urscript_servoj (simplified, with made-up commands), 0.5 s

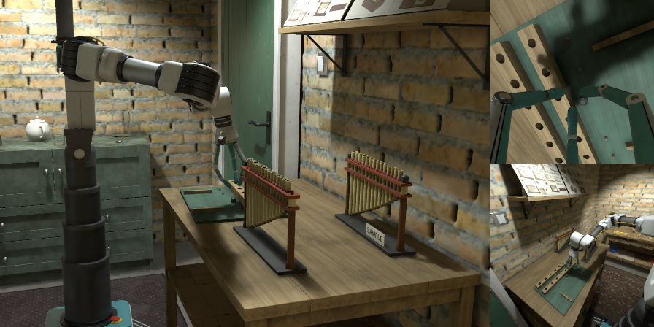R joints 81 43 -103 124 62 -76 -40, 510 -108 895, 19 1 -98, -58 80 -10, 27, tips 0 -20 199, 17 10 200, -17 10 200. Torso joints 416. Base. Camera 66 -1854 1333, 26 94 -20, 96 -26 1
servoj([1.4179, 0.7562, -1.8055, 2.1728, 1.0737, -1.3331, -0.7005])
rq_move(216)
set_thumb([0.000, -0.020, 0.199])
set_index([0.017, 0.010, 0.200])
set_middle([-0.017, 0.010, 0.200])
set_torso([0.416])
set_base([0.000, 0.000, 0.0000])

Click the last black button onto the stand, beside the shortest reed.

servoj([1.3294, 0.6460, -1.8309, 2.1017, 0.9422, -1.3128, -0.5632])
set_thumb([0.000, -0.019, 0.199])
set_middle([-0.017, 0.010, 0.199])
set_base([0.000, 0.000, 0.0001])
